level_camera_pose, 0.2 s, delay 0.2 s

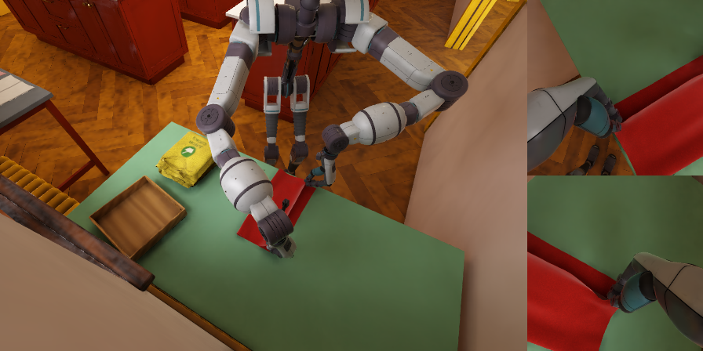R 55 929 338, -42 85 33, 73 53 -43, 0, tips 18 51 153, 31 59 154, 5 62 156. L 228 930 622, -57 81 16, -66 -56 50, 0, tips 21 -48 154, 29 -62 155, 6 -59 154. Base. Camera 974, 2 82 58, 100 -2 0
R514732335458585533573553457000t500500500i500500500m500500500 L557732406443581516434444550000t500500500i500500500m500500500 B500500500

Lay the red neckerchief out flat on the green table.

R516734334456583533572555457000t506520493i498488495m501492496 L559734405442579517435442548000t502479492i500515494m500505497
